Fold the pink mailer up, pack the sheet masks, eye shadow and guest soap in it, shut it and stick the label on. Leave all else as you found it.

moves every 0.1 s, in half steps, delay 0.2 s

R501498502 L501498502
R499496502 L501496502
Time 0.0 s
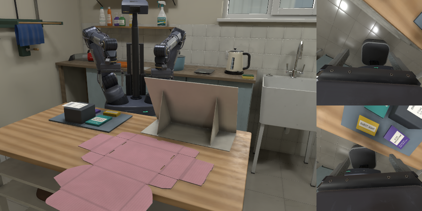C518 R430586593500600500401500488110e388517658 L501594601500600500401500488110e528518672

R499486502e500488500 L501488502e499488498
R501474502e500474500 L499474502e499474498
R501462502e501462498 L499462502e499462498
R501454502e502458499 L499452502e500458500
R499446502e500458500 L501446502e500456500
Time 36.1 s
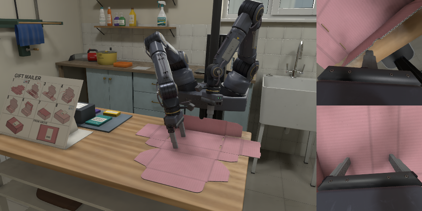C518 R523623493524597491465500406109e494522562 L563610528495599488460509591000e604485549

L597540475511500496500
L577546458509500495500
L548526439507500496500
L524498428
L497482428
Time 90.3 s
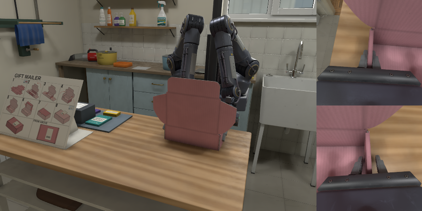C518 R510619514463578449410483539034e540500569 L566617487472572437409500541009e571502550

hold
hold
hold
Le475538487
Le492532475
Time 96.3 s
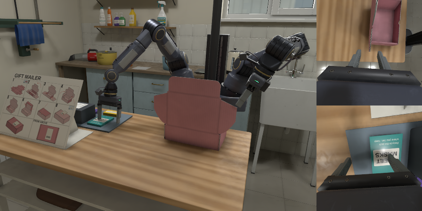C518 R435619540492598484408499539103e492507571 L575570470459589521541498591045e644520521

R469436528
R459430538
R459432538
R472456525
R489482512
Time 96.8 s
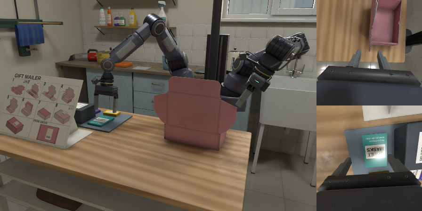C518 R429605546493598484408500539103e492501577 L575570470459589521541498591045e645520522

hold
hold
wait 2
R502498501
hold
R502498501
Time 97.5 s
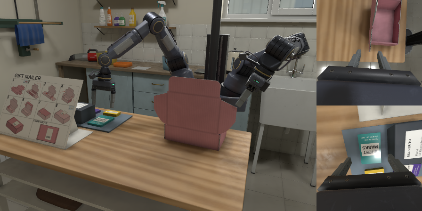C518 R427601548493598484408500539103e491499580 L575570470459589521541498591045e645520522

hold
hold
R499526498e495520483
R496552495
R496568493
R495562491
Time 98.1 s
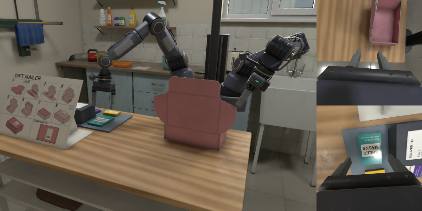C518 R427603548493598484408500539103e491500579 L575570470459589521541498591045e645520522

R498554492
R498546494
R499530496
R499518498
R500506500
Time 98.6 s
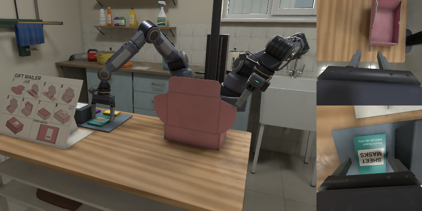C518 R426620545493599484408500539103e486509574 L575570470459589521541498591045e645520522

hold
hold
R501498502500500500475
hold
hold
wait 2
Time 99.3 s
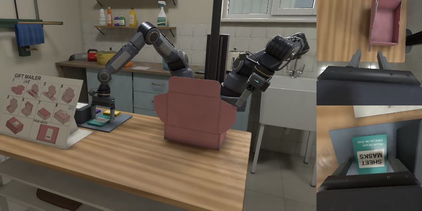C518 R425621545493598484408500539103e485511574 L575570470459589521541498591045e645520522

hold
hold
R501500502500500500493
R501500502500500500504
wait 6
R502466506
R505430509e526462511
R504390507e537446520
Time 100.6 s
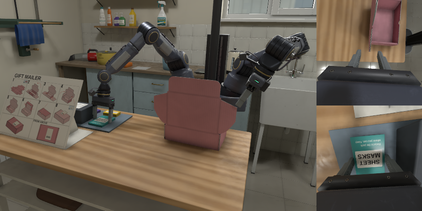C518 R425621545493598484408500539084e485511574 L575570470459589521541498591045e645520522

R511376503e546440526
R556412493
R606460484500502500500
R636486479
R640490480e596464506
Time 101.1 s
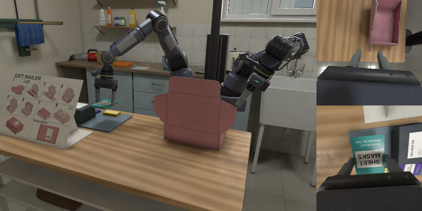C518 R434597545493598484408500539084e495497579 L575570470459589521541498591045e645520522

R642490479e598470506
R638492481e595476511
R640490480e596480514
R640492480e599488516
R639494474
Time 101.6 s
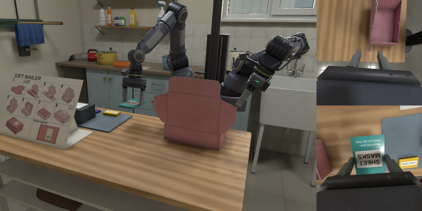C518 R470595539492598484408499540084e520486583 L575570470459589521541497591045e644520521

R634498467
R626504453
R625510437e588536486
R621514432499502498500e586546480
R621514432
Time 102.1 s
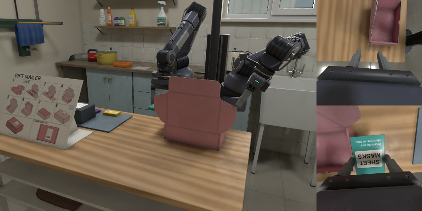C518 R505595529492598484408499540084e545486586 L575570470459589521541498591045e644520521

R619512432
R621512432
R619512432e561562481
R614512436500500500500
R571508459
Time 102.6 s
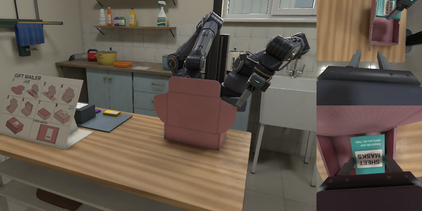C518 R537599510492598484409500541084e565498582 L575570470459589521541498591045e644520521

R521500487
hold
hold
hold
R499498502
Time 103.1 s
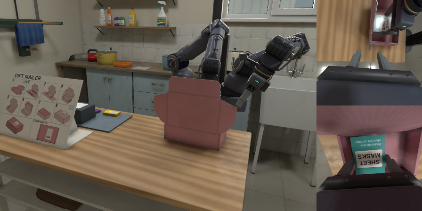C518 R550600503492599485409499541084e573507580 L575570470459589521541498591045e644520521

R497498503
hold
hold
hold
R496532501
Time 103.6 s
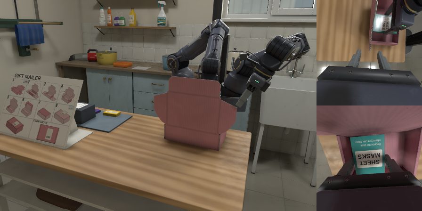C518 R550600503492599485409499541084e573507580 L575570470459589521541498591045e644520522

R496566501
R496586501
R501582502
R501564502e504538478
R499542502e504528484
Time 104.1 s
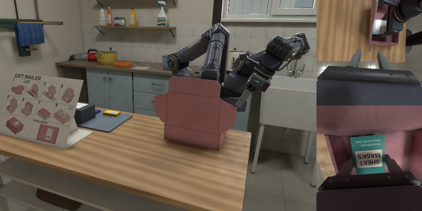C518 R549614502492599485409499541084e573512575 L575570469459589521541498591045e644520521

R499524502e501516491
R499514502499500498511e500510494
Re499506496
hold
hold
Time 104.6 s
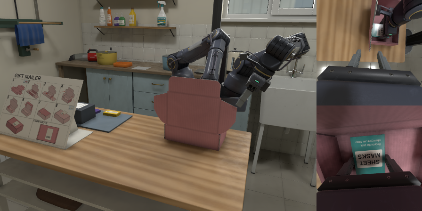C518 R549623502493599484409500541084e573518572 L575570470459589521541498591045e644520521

hold
hold
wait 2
R500440506
R498384513500500500487
R489364520498496501500
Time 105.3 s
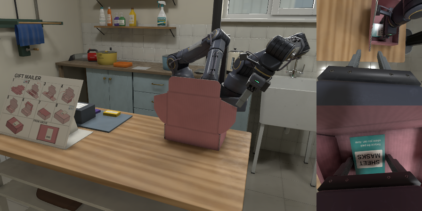C518 R549623502493599485409500541095e573518572 L575570470459589521541498591045e644520521

R470388530501492502500e482432545
R430434544500482500500e461438529
R393470560502472499500
R371488571502468499500
R376490572500466500500
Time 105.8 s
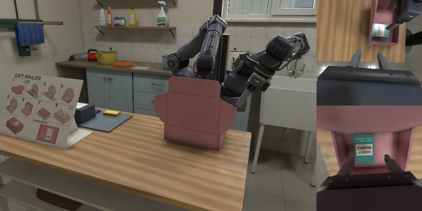C518 R545597507493598484407500537084e569500583 L575570470459589521541498591045e644520521

R374492572500466500500e396450515
R376492572501468502500e398462515
R377492569501468502500e395468518
R377492569500468500500e391474521
R371496571500466500500
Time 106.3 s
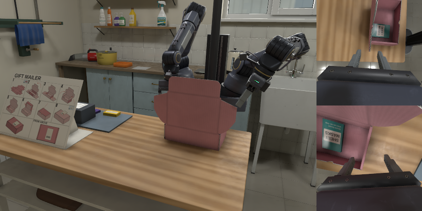C518 R509594526499598483400500505082e541485587 L575570470459589521541498591045e644520521

R371500569501466502500
R372504566501466502500
R374504566500468500500e409510515
R372504566500468500500
R372504566501466502500
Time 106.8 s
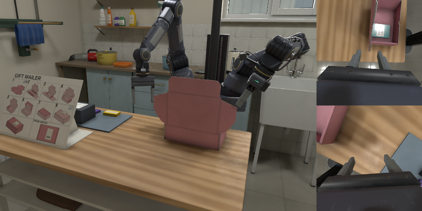C518 R476594544504598483403500475082e512481594 L575570470459589521541498591045e645520522

R372504566501466502500
R376502565500468500500e424534504
R371502569500468500500e423542503
R372504566500466500500e423550503
R374504566501466502500e420556506
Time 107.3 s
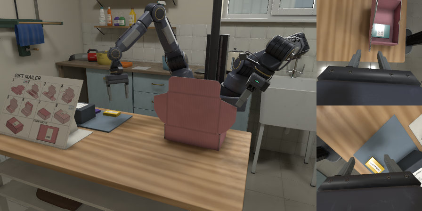C518 R443595561509598485415500448082e490487598 L575570470459589521541498591045e645520521

R378504565499468502500e423562507
R372504568499468502500e417574511
R374504568500468500500e415586516
R385502560500470500500e419592523
R395502553499472502500
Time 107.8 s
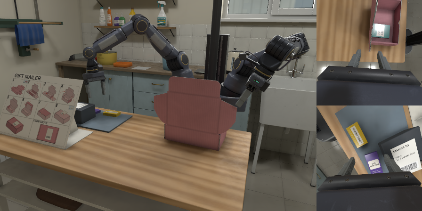C518 R413596576513599488432500426082e470502600 L575570470459589521541498591045e645520522

R421502541499478502500
R461500522
hold
hold
R502496499
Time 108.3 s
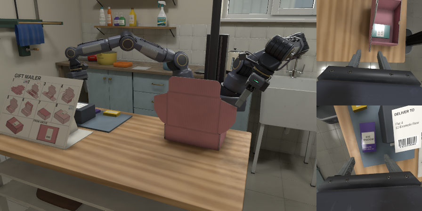C518 R386598590516598492452500412082e453523606 L575570470459589521541498591045e645520522

hold
hold
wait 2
R506496500
hold
hold
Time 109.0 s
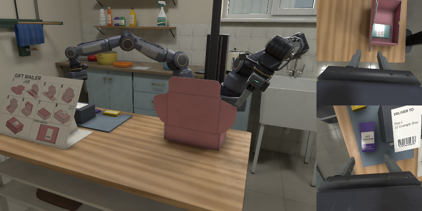C518 R386597590515599492452500412082e453523606 L575570470459589521541498591045e644520521

hold
R508534498
R513568496
R515584495
R513580494500498500500
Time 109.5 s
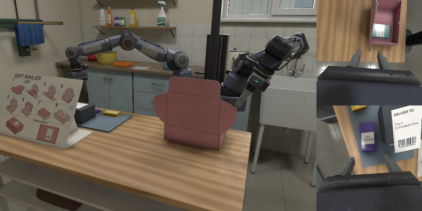C518 R386598590515599492452500413082e454522606 L575570470459589521541498591045e644520521

R511564496
R512550498
R506530500
R504518499
hold
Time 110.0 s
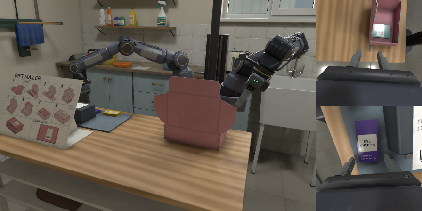C518 R390619588515598492452500412082e452529603 L575570470459589521541498591045e645520521

R502500501
hold
R502498501500500500468
hold
hold
hold
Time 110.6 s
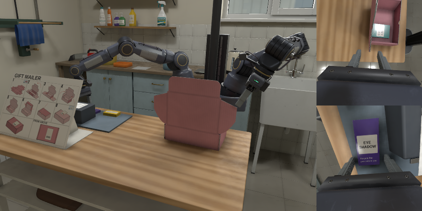C518 R390621588515598492452500412082e452530603 L575570470459589521541498591045e645520522

hold
hold
hold
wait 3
R497466505500502500500e508488498
R495430506500506500500e510472499
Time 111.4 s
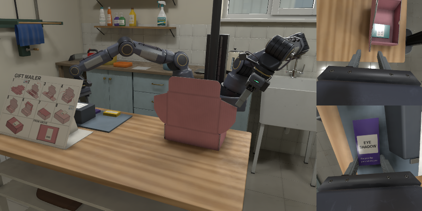C518 R390621588515598492452500412058e452530603 L575570470459589521541498591045e645520522

R497390503498516501500
R510378497500528500500
R550412478500532500500
R593458455500534500500
R616486441500532500500e579410470
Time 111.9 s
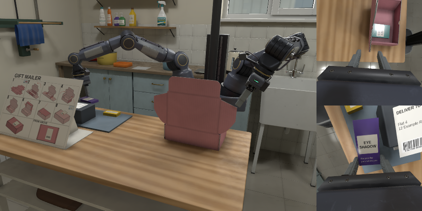C518 R390602588514599490442500418058e456519604 L575570470459589521541498591045e645520522

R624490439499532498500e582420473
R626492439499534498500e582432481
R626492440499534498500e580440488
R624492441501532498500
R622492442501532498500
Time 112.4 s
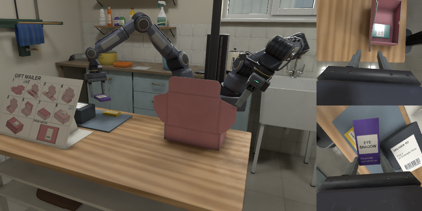C518 R418596573510598486420499440058e476496599 L575570470459589521541497591045e644520521

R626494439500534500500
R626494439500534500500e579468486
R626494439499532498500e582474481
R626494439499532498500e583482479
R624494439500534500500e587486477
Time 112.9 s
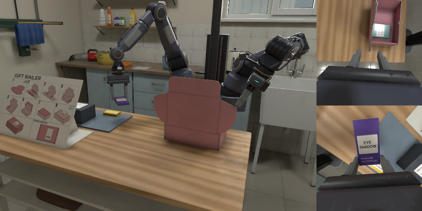C518 R450595557505599484406499467058e497484597 L575570470459589521541498591045e644520521

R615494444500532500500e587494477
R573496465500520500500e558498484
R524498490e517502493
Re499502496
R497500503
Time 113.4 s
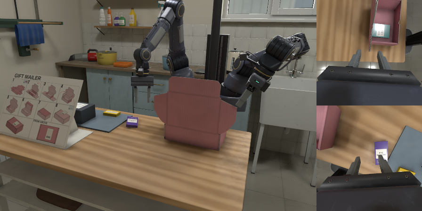C518 R479594543500599483400499493050e518481592 L575570470459589521541498591045e644520521

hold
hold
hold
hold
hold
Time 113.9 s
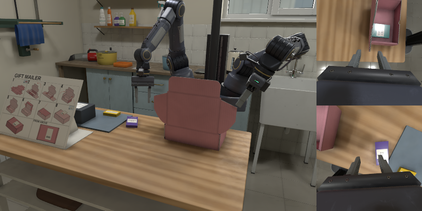C518 R479594543501599483400499493050e518481592 L575570470459589521541498591045e644520521

hold
R469522509500500500526
R440546514
R427560516
R439562512
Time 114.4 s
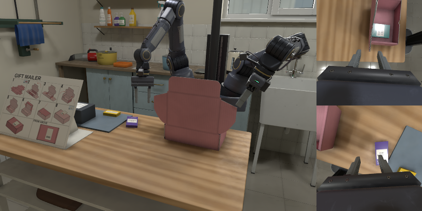C518 R477595543501599483400499493050e516481591 L575570470459589521541498591045e644520521

R465570502
R487580491e459550454
R499572490e469546459
R502550493498500501500e479534473
R501530498e486522483
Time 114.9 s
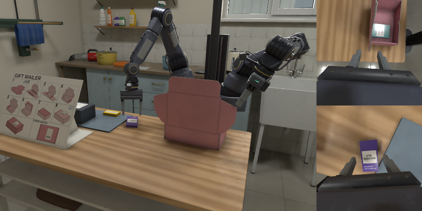C518 R465614544501599483400500493076e501492581 L575570470459589521541498591045e645520522

R502518499
hold
hold
R499498502
R499500502500500500473
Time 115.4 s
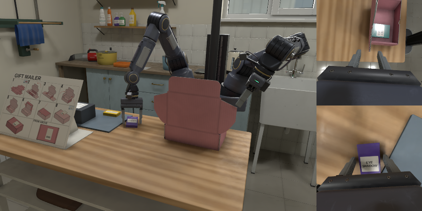C518 R465623542501598483400500493076e497498577 L575570470459589521541498591045e645520522

hold
hold
R501498502
hold
hold
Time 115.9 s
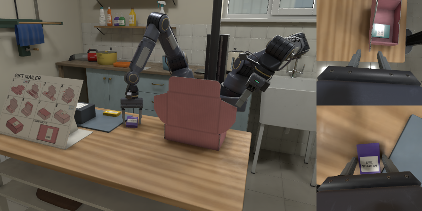C518 R465623543501598483400500493064e497498577 L575570470459589521541498591045e645520522

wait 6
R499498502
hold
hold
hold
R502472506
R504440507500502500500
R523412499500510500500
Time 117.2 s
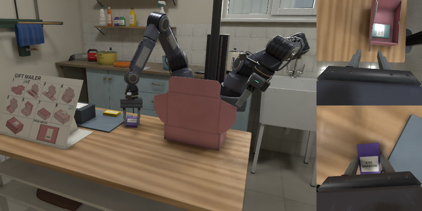C518 R464622543501599483400500493058e497498577 L575570470459589521541498591045e645520522

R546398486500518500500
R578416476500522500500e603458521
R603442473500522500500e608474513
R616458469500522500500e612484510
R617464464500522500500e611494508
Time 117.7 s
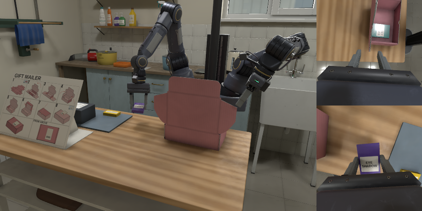C518 R476601540499598482400500506058e514486585 L575570470459589521541498591045e645520522

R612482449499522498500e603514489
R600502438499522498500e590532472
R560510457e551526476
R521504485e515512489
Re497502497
